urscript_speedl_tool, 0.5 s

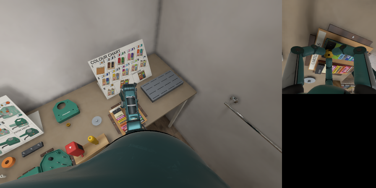R -87 797 428, 4 100 -9, 42 -10 -90, 21, tips 0 -19 136, 16 9 136, -16 9 136. Base. Head 9 57. Camera 831, 0 84 54, 100 0 0

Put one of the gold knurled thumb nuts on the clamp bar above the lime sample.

speedl(in_tool([0.002, -0.001, -0.001, -0.02, 0.16, -1.60]), a=5)
rq_move(209)
set_thumb([0.000, -0.008, 0.001])
set_index([0.006, 0.006, 0.002])
set_middle([-0.006, 0.006, 0.002])
set_base([0.000, 0.000, 0.000])
set_head([0.00, 0.00])
